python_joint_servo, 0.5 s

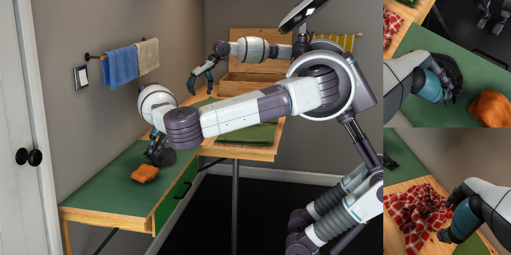R joints 101 84 -65 109 90 -59 0, 675 -465 981, -1 0 -100, 91 42 -1, 60, tips 21 17 153, 30 98 154, 6 98 154. L joints 107 34 -79 94 83 -90 -57, 734 109 848, 23 46 -86, 38 77 51, 0, tips 19 -48 153, 31 -63 155, 4 -62 154. Torso joints 377. Base. Camera 105 1658 1491, 27 -91 -31, -96 -28 -2
right.servo_j([1.762, 1.463, -1.132, 1.903, 1.567, -1.026, -0.007])
right.gripper.move(0.060)
right.move_thumb(0.021, 0.017, 0.153)
right.move_index(0.030, 0.098, 0.154)
right.move_middle(0.006, 0.098, 0.154)
left.servo_j([1.861, 0.589, -1.380, 1.647, 1.447, -1.567, -0.999])
left.gripper.move(0.000)
left.move_thumb(0.019, -0.048, 0.153)
left.move_index(0.031, -0.063, 0.155)
left.move_middle(0.004, -0.062, 0.154)
torso.move(0.377)
base.move(0.000, 0.000, 0.000)

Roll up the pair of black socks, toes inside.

right.move_index(0.029, 0.098, 0.154)
left.servo_j([1.908, 0.501, -1.484, 1.708, 1.277, -1.667, -0.853])
left.move_thumb(0.026, -0.085, 0.136)
left.move_index(0.028, -0.039, 0.143)
left.move_middle(0.007, -0.050, 0.148)
